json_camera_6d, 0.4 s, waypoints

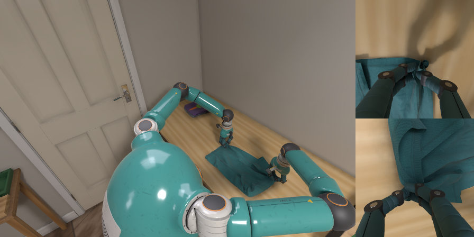R 489 295 955, 6 67 74, -45 -65 62, 0, tips 0 -17 143, 12 -11 141, -12 -4 144. L 310 169 1194, 13 80 59, 84 -41 37, 0, tips 0 9 145, 12 -3 147, -12 -6 146. Base. Camera 1654, -12 -80 -59
{"right": {"position": [0.489, 0.295, 0.955], "rotation": [-0.893, 0.367, -0.258, -0.445, -0.646, 0.620], "gripper": 0.000, "thumb": [0.000, -0.017, 0.143], "index": [0.012, -0.011, 0.141], "middle": [-0.012, -0.004, 0.144]}, "left": {"position": [0.310, 0.169, 1.194], "rotation": [-0.532, -0.450, 0.718, 0.837, -0.406, 0.365], "gripper": 0.000, "thumb": [0.000, 0.009, 0.145], "index": [0.012, -0.003, 0.147], "middle": [-0.012, -0.006, 0.146]}, "base": [0.000, 0.000, 0.000]}

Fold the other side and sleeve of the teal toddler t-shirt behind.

{"right": {"position": [0.482, 0.275, 0.938], "rotation": [-0.873, 0.407, -0.271, -0.475, -0.578, 0.663], "gripper": 0.000, "thumb": [0.000, 0.006, 0.132], "index": [0.012, -0.021, 0.134], "middle": [-0.012, -0.022, 0.133]}, "left": {"position": [0.304, 0.149, 1.178], "rotation": [-0.537, -0.450, 0.713, 0.835, -0.406, 0.372], "gripper": 0.000, "thumb": [0.000, -0.020, 0.127], "index": [0.012, 0.020, 0.133], "middle": [-0.012, 0.015, 0.134]}, "base": [0.000, 0.000, 0.000]}
